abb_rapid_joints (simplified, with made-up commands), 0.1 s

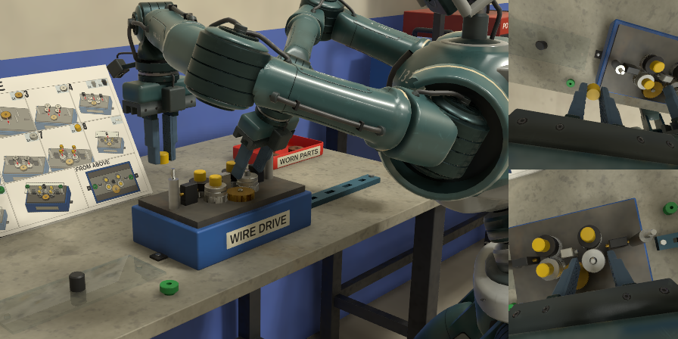R joints 111 10 -102 113 -96 92 126, 405 -17 125, 42 -21 -88, -42 -91 1, 46. L joints 114 36 -101 89 109 -94 27, 489 170 194, 0 0 -100, -44 -90 0, 21. Torso joints 319. Base. Camera -4 1191 514, 30 -91 -29, -95 -31 0
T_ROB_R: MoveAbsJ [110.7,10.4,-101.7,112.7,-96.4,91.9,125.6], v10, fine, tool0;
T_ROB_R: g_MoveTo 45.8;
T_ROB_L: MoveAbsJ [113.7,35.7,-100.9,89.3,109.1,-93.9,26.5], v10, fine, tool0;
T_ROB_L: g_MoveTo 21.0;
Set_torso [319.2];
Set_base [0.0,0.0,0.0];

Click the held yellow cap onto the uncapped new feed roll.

T_ROB_R: MoveAbsJ [113.7,15.3,-98.3,113.9,-91.6,93.4,110.8], v200, fine, tool0;
T_ROB_L: MoveAbsJ [113.7,35.6,-100.9,89.3,109.1,-93.9,26.6], v10, fine, tool0;
T_ROB_L: g_MoveTo 9.0;
